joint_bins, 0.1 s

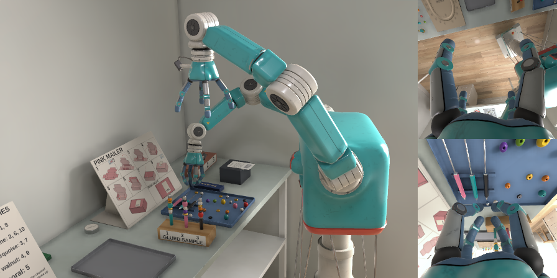R joints 102 53 -120 80 -45 45 87, 557 -243 940, 9 29 -95, -44 87 22, 24, tips 0 -19 123, 18 0 123, 0 18 123, -18 0 123. L joints 150 61 -116 65 -41 115 -45, 402 288 1399, 1 0 -100, 25 -97 1, 126, tips 0 73 123, 73 0 123, 0 -73 123, -73 0 123. Torso joints 463. Base. Camera 203 1512 1713, 15 -94 -31, -99 -14 -4

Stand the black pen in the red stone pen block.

124 126 129 125 128 126 125 48 128 128 128 128 128 128 128 128 128 128 128 128 128 128 128 128 128 128 128 255 128 128 128 128 128 128 128 128 128 128 128 128 128 128 128 128
